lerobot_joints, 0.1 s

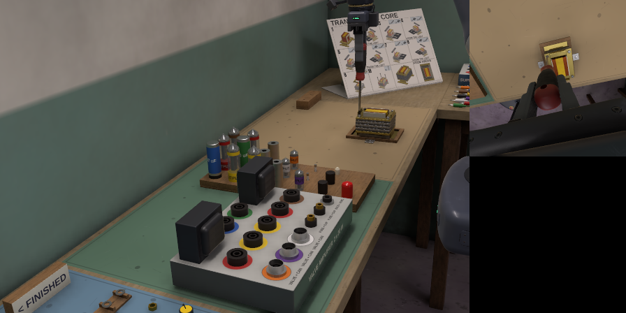R joints 46 46 53 -1 81 -49, 449 -411 1036, -2 0 -100, 6 -100 0, 31. Torso joints 516. Base. Camera 98 1006 1329, 44 -82 -37, -89 -45 -7
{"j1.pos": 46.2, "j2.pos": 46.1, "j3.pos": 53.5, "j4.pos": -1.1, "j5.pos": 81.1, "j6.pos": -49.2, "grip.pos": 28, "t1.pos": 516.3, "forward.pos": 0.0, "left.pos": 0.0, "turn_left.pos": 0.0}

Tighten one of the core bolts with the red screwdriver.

{"j1.pos": 46.6, "j2.pos": 46.4, "j3.pos": 53.0, "j4.pos": -0.4, "j5.pos": 81.6, "j6.pos": -19.9, "grip.pos": 19, "t1.pos": 516.3, "forward.pos": 0.0, "left.pos": -0.1, "turn_left.pos": 0.0}
